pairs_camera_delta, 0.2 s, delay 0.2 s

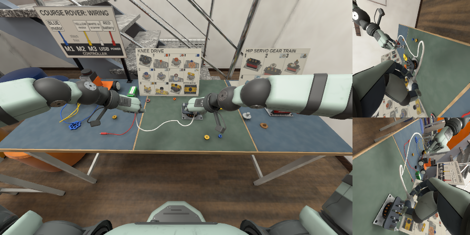R 83 -21 523, 14 23 96, -95 -22 20, 6, tips 14 26 91, 15 51 92, 6 38 53, -9 36 47. L -169 -25 520, 0 20 98, -100 0 -1, 6, tips 15 -26 91, 15 -51 92, 5 -38 53, -9 -36 47. Base. Head 0 49. Camera 546, 0 -66 -75

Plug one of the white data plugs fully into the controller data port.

R: position x=-1 y=-5 z=+1 rotation rx=+0.3 ry=-11.0 rz=-12.3 grip=-6 thumb thumb_x=+2 thumb_y=+16 thumb_z=-9 index index_x=+3 index_y=-16 index_z=-10 middle middle_x=+0 middle_y=+0 middle_z=+0 ring ring_x=+0 ring_y=-1 ring_z=+0 | L: position x=+0 y=+0 z=+0 rotation rx=-0.3 ry=+0.3 rz=+0.3 grip=-6 thumb thumb_x=+2 thumb_y=-9 thumb_z=-4 index index_x=+2 index_y=+9 index_z=-5 middle middle_x=+0 middle_y=+0 middle_z=-1 ring ring_x=+0 ring_y=+0 ring_z=+0
